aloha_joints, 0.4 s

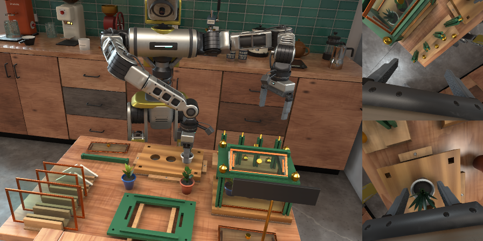R joints 88 -9 -122 78 -85 59 10, 377 89 57, 0 0 -100, 97 -24 0, 66. L joints 123 70 -121 99 -79 89 -44, 421 390 280, 0 0 -100, -94 -34 0, 110. Torso joints 480. Base. Camera 1379 -76 735, -88 12 -46, 11 99 5
[2.151, 1.228, -2.107, 1.726, -1.384, 1.561, -0.775, 1.00, 1.540, -0.164, -2.129, 1.359, -1.480, 1.022, 0.179, 0.60, 0.480, 0.000, 0.000, 0.000]

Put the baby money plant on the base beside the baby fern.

[2.151, 1.228, -2.107, 1.726, -1.384, 1.561, -0.775, 1.00, 1.666, -0.116, -2.037, 1.459, -1.411, 1.109, 0.188, 0.60, 0.480, 0.000, 0.000, 0.000]
